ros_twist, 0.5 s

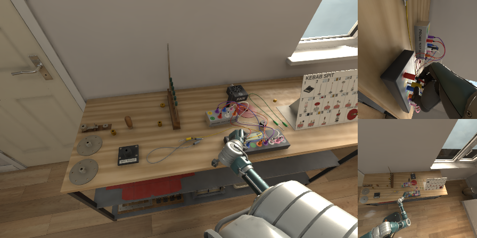R 329 -538 65, -27 -77 -58, 94 -34 0, 2, tips 17 34 106, 19 56 108, 7 45 62, -10 43 56, -22 42 51. Base. Camera 118 -44 741, 57 -33 -76, -51 -86 0

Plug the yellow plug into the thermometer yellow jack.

twist: {linear: {x: 0.001, y: 0.002, z: -0.007}, angular: {x: 0.00, y: 0.00, z: 0.00}}
gripper: {position: 0.000}
thumb: {thumb_x: 0.000, thumb_y: 0.000, thumb_z: 0.000}
index: {index_x: 0.000, index_y: 0.000, index_z: 0.000}
middle: {middle_x: 0.000, middle_y: 0.000, middle_z: 0.000}
ring: {ring_x: 0.000, ring_y: 0.000, ring_z: 0.000}
little: {little_x: 0.000, little_y: 0.000, little_z: 0.000}
cmd_vel: {linear: {x: 0.000, y: 0.000}, angular: {z: 0.000}}
